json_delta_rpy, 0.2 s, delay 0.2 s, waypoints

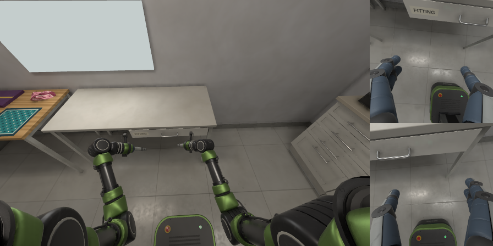R 586 -58 830, 55 0 -83, 0 -100 0, 126, tips 0 -75 145, 12 74 147, -12 74 146. L 526 299 893, 44 -1 -90, -1 -100 0, 120, tips 0 69 145, 12 -68 146, -12 -68 147. Base. Head -3 49. Camera 111 -3 1606, 66 -3 -75, -5 -100 0

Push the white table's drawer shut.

{"right": {"position": {"x": -32.4, "y": -48.5, "z": 20.0}, "rotation": {"roll": 0.0, "pitch": 0.9, "yaw": -0.1}, "thumb": {"thumb_x": 0.0, "thumb_y": -0.1, "thumb_z": -0.1}, "index": {"index_x": 0.0, "index_y": 0.7, "index_z": -0.2}, "middle": {"middle_x": 0.0, "middle_y": 0.1, "middle_z": 0.5}}, "left": {"position": {"x": 0.0, "y": -0.1, "z": 0.0}, "rotation": {"roll": 0.2, "pitch": 0.9, "yaw": 0.0}, "grip": 0.96, "thumb": {"thumb_x": 0.0, "thumb_y": 0.3, "thumb_z": -0.1}, "index": {"index_x": 0.0, "index_y": -0.1, "index_z": -0.3}, "middle": {"middle_x": 0.0, "middle_y": -0.6, "middle_z": 0.4}}, "base": {"forward": 0.2, "left": 0.1, "turn_left": 0.1}, "head": {"pan": -0.1, "tilt": 0.1}}
